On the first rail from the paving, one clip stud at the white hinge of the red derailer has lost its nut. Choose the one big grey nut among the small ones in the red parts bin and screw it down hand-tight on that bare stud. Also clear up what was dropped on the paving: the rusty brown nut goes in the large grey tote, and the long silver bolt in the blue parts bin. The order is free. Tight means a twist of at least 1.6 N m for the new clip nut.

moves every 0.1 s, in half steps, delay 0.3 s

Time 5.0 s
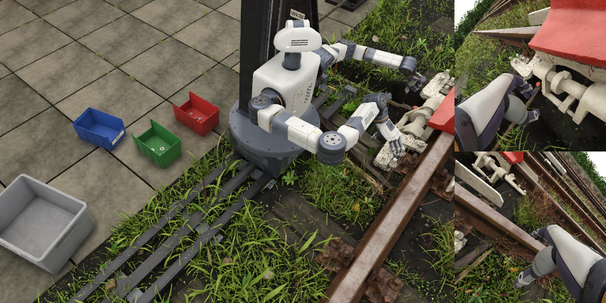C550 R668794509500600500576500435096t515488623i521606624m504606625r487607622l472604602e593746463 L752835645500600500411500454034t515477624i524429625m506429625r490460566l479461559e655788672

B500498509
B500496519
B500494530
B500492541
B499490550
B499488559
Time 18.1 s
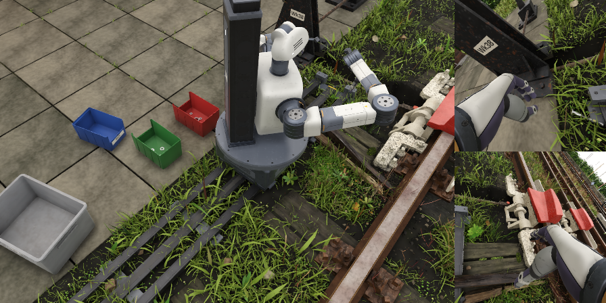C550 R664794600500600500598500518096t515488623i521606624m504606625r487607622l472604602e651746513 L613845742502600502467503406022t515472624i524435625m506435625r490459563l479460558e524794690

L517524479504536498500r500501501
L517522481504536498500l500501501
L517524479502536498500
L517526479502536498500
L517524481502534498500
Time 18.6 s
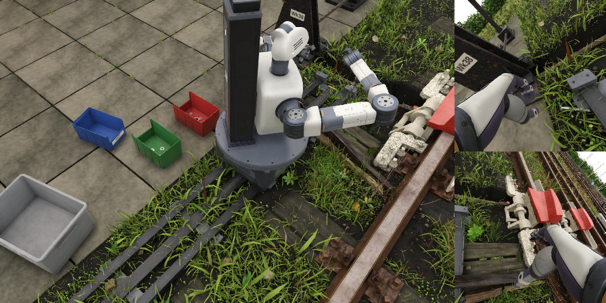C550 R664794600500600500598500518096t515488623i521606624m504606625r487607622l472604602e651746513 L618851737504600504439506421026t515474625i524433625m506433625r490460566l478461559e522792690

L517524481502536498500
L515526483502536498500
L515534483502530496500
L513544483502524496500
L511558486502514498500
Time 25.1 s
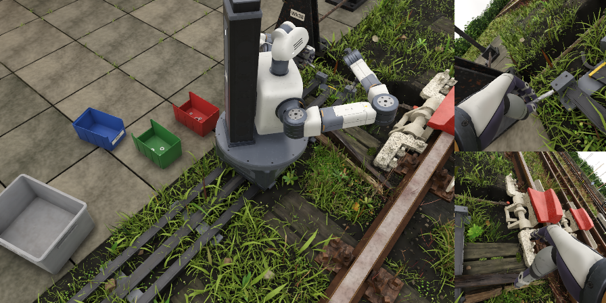C550 R664794600500600500598500518096t515488623i521606624m504606625r487607622l472604602e651746513 L625852733506600503429506430004t515463624i524444625m505443625r490458556l478458551e527788694

L520472503498464502500
L520474503496464504500
L518474503496468504500
L514480503498474502500
L510484504498480502500
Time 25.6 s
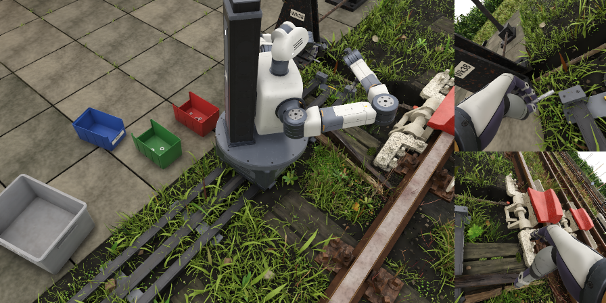C550 R664794600500600500598500518096t515488623i521606624m504606625r487607622l472604602e651746513 L630845734502600502456503410004t515463624i524444625m505443625r490458556l478458551e537792694

L508488502498484502500
L506494502t502481493i497512495r500499500
L502498500500496500500
hold
hold
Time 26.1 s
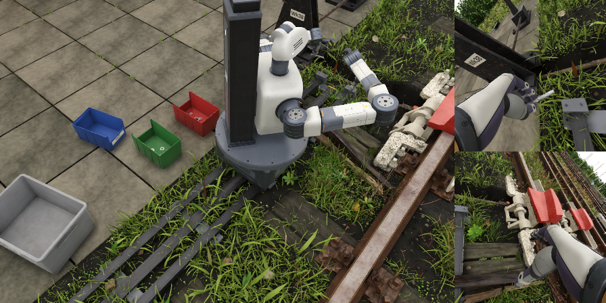C550 R664794600500600500598500518096t515488623i521606624m504606625r487607622l472604602e651746513 L633841735500600500474500403004t515463624i524444625m505443625r490458556l478458551e545795693

hold
B500499502
B498498507
B495496514
B492493522
B488491530
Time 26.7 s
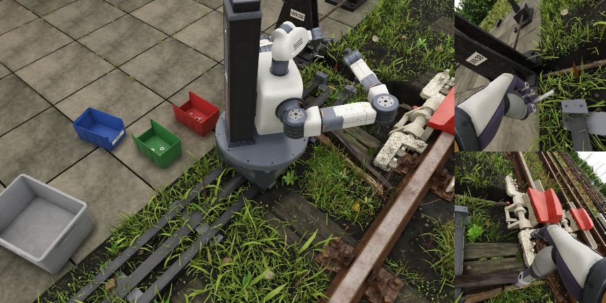C550 R664794600500600500598500518096t515488623i521606624m504606625r487607622l472604602e652746513 L632841735500600500476500403004t515463624i523444625m505444625r490457556l478458551e544795693

B485489538
B482487545
B479486551
B476485556
B472483562
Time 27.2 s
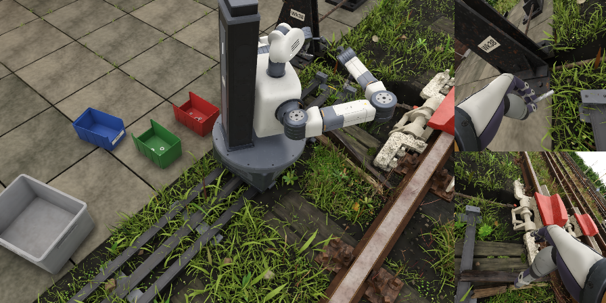C550 R654794608500600500596500528096t515488623i521606624m504606625r487607622l472604602e651746521 L608841738500600500486500401004t515463624i523444625m505444625r490457556l478458551e522795686

B468483568
B463483573
B460484577
B457485580
B454487583
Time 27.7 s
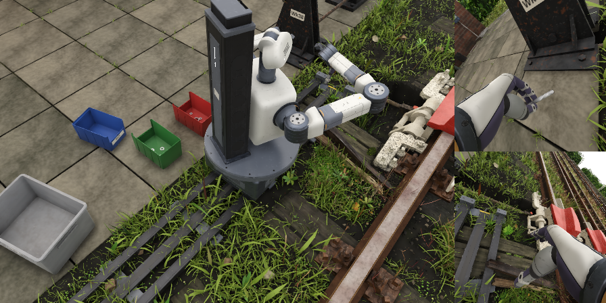C550 R628794620500600500587500549096t515488623i521606624m504606625r487607622l472604602e643746535 L554840737500600500508500400004t515463624i523444625m505444625r490457556l478458551e480795666

B451490585
B451493584
B450496586
B450499585
B450502585
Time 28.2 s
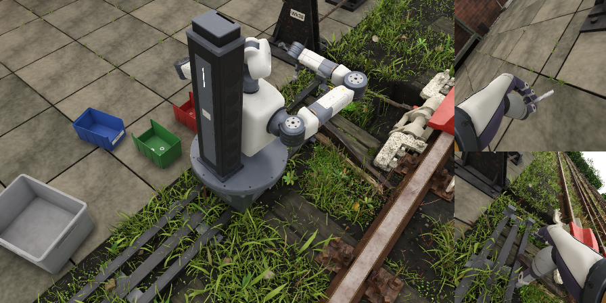C550 R583794628500600500569500573096t515488623i521606624m504606625r487607622l472604602e622746552 L478841718500600500538500407004t515463624i523444625m505444625r490457556l478458551e426795627

B452505583
B455508580
B458510577
B461511573
B465512569
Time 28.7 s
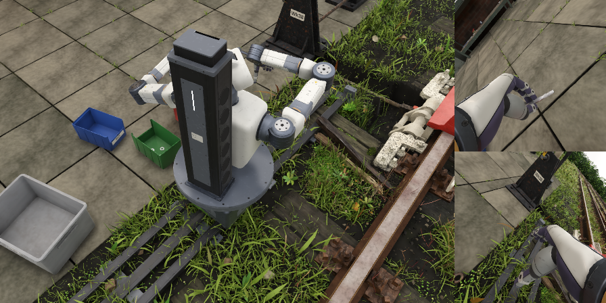C550 R529794625500600500543500590096t515488623i521606624m504606625r487607622l472604602e589746566 L402841679500600500564500423004t515463624i523444625m505444625r490457556l478458551e380795578

B469513564
B474513558
B477513553
B480512546
B484510539
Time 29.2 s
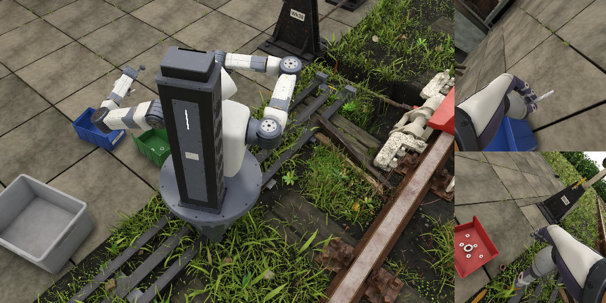C550 R483794616500600500519500598096t515488623i521606624m504606625r487607622l472604602e558746574 L346841635500600500582500442004t515463624i523444625m505444625r490457556l478458551e352795534

B488509532
B491507524
B493504517
B497502509
hold
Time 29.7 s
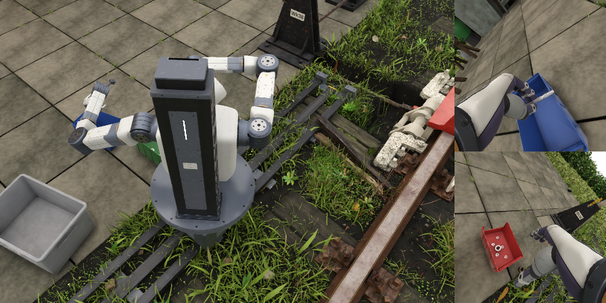C550 R456794607500600500504500600096t515488623i521606624m504606625r487607622l472604602e538746577 L318841605500600500590500455004t515463624i523444625m505444625r490457556l478458551e340795509

hold
hold
hold
hold
L506518500
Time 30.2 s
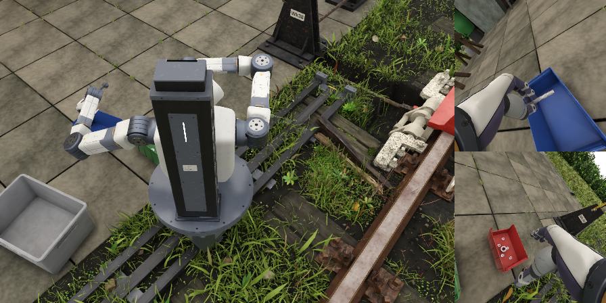C550 R453794605500600500501500600096t515488623i521606624m504606625r487607622l472604602e536746577 L315840601500600500591500458004t515463624i523444625m505444625r490457556l478458551e339795506

L512542502
L516570501500498500500
L514584501
L510598500t501480493
L506600500
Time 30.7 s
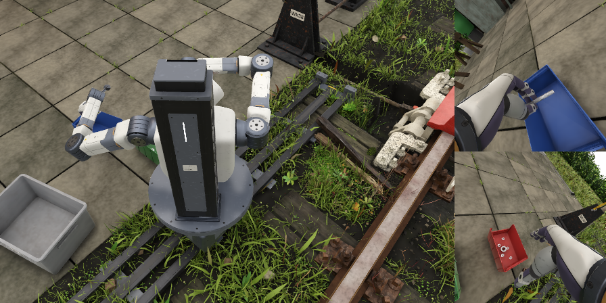C550 R453794605500600500501500600096t515488623i521606624m504606625r487607622l472604602e536746577 L316848601500600500591500458004t515463624i523444625m505444625r490457556l478458551e341799506

L502592500
L502582500
L500568500
L500556500
L500542500
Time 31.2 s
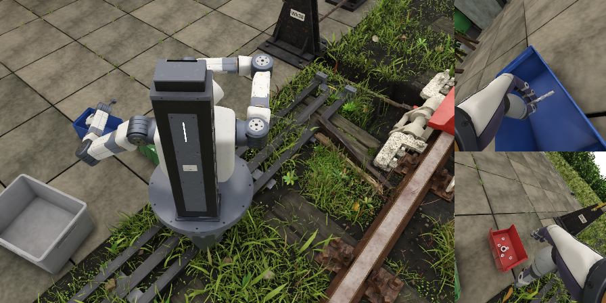C550 R453794605500600500501500600096t515488623i521606624m504606625r487607622l472604602e536746577 L318872601500600500591500458004t514463624i523444625m505444625r490457556l478458551e348809508

L502528500
L500512500
L500504500
hold
hold
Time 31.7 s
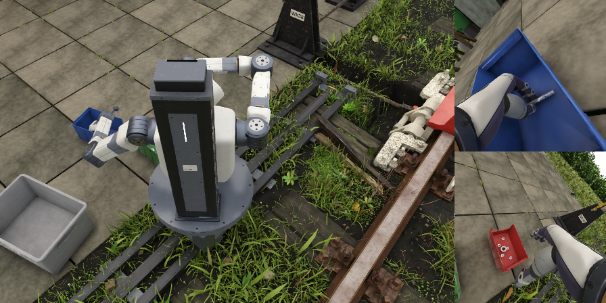C550 R453794605500600500501500600096t515488623i521606624m504606625r487607622l472604602e536746577 L318882601500600500591500458004t514463624i523444625m505444625r490457556l478458551e352813510

Lt502485495i499508497m500507497
Lt500495499i500503499m500503499
Lt500501500i500499500m500499500
Lt500503500i500497500m500497500
Lt500504500i500495500m500495500
Lt501516499i500483500m500483500r500502503l501502502
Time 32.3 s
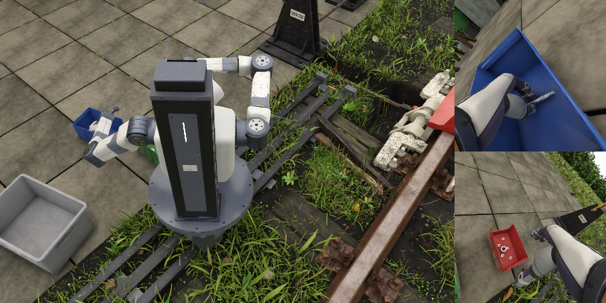C550 R453794605500600500501500600096t515488623i521606624m504606625r487607622l472604602e536746577 L318882601500600500591500458006t514465625i524444625m506443625r490457556l478458551e352813510

Lt501519499i500480500m500481500r500503504l501502505
Lt501514499r500502507l500501504
Ll500501503
Lm501499500r500500504
Ll500500502
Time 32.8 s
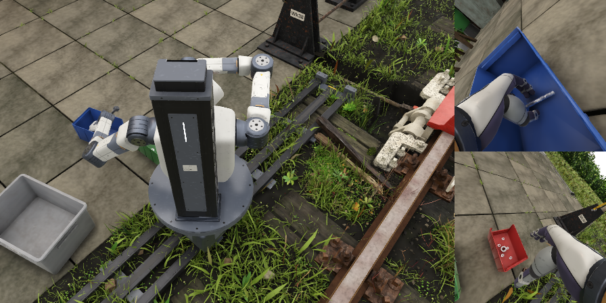C550 R453794605500600500501500600096t515488623i521606624m504606625r487607622l472604602e536746577 L318882601500600500591500458045t515483624i524423625m506423625r490460561l479460555e352813510

Lr500500502l500500502
Lr500500502
Ll501500502
L500498500
L500488500e490490498
L500474500
L500452500
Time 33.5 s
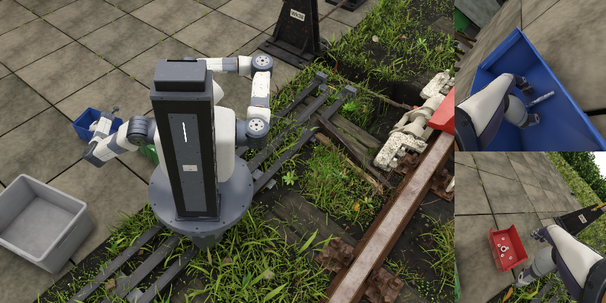C550 R453794605500600500501500600096t515488623i521606624m504606625r487607622l472604602e536746577 L318882601500600500591500458048t515485624i524422625m507422625r490460566l479461559e352813510

L500430500
L498410500
L500400500
L506398502
L514402503e474458499
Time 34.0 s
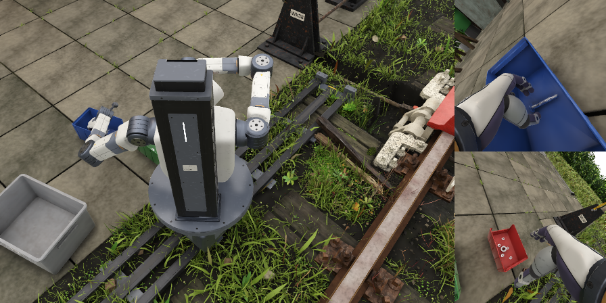C550 R453794605500600500501500600096t515488623i521606624m504606625r487607622l472604602e536746577 L318871601500600500591500458048t515485624i524422625m507422625r490460566l479461559e347807507

L528410507500508500500e478462499
L546424508500518500500
L565446511498528498500
L577458515498532498500
L585468517500534500500
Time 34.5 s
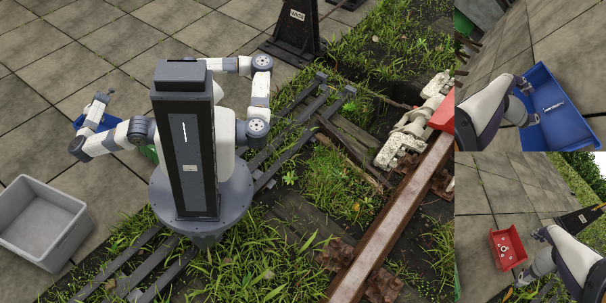C550 R453794605500600500501500600096t515488623i521606624m504606625r487607622l472604602e536746577 L322846602499600500589501455048t515485624i524421625m507422625r490460566l479461559e341798506

L589472518500536500500
L579480517500532498500
L569482513500526498500
L556486510500520500500
L544488508500516500500
